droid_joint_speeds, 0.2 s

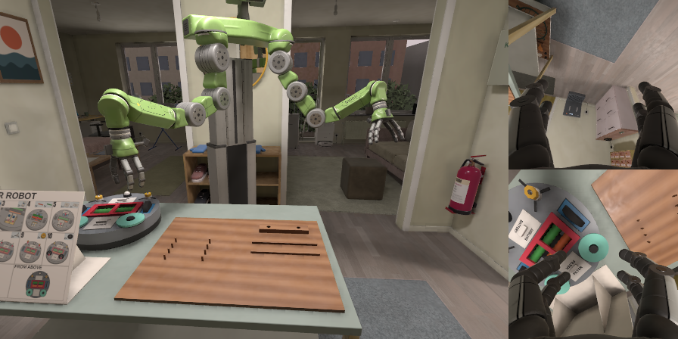R joints 69 -3 61 48 129 136 45, 241 -614 212, 1 -1 -100, 97 26 1, 76, tips 19 -46 147, 18 46 147, -18 46 147, -18 -45 147. L joints 37 33 -7 98 149 138 -8, 550 454 264, 41 -14 -90, 32 95 0, 126, tips 18 74 147, 18 -74 147, -18 -74 147, -18 74 147. Torso joints 838. Base. Camera 1123 -725 506, -77 55 -31, 59 81 -1

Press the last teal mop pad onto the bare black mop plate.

[0.01, -0.06, 0.11, 0.01, -0.09, 0.12, -0.09, 0.36, 0.000, 0.000, 0.000, 0.000, 0.000, 0.000, 0.000, 0.000, 0.000, 0.000, 0.000, 0.000, -0.01, 0.00, 0.00, 0.00, -0.01, 0.00, 0.00, 0.00, 0.000, 0.000, 0.000, 0.000, 0.000, 0.000, 0.000, 0.000, 0.000, 0.000, 0.000, 0.000, 0.000, 0.000, 0.000, 0.00]
